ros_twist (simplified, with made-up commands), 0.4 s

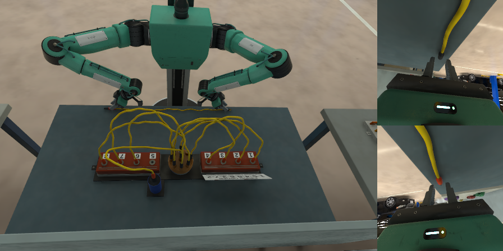R 357 -385 35, 1 -71 -71, 100 1 1, 28. L 352 276 35, 0 70 -72, -100 0 0, 28. Base. Camera 1135 -39 945, -58 8 -81, 4 100 7

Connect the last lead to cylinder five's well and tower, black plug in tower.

right_twist: {linear: {x: 0.002, y: -0.013, z: -0.048}, angular: {x: 0.00, y: 0.00, z: 0.00}}
right_gripper: {position: 0.028}
left_twist: {linear: {x: 0.001, y: 0.017, z: -0.046}, angular: {x: 0.00, y: 0.00, z: 0.00}}
left_gripper: {position: 0.028}
cmd_vel: {linear: {x: 0.000, y: 0.000}, angular: {z: 0.000}}
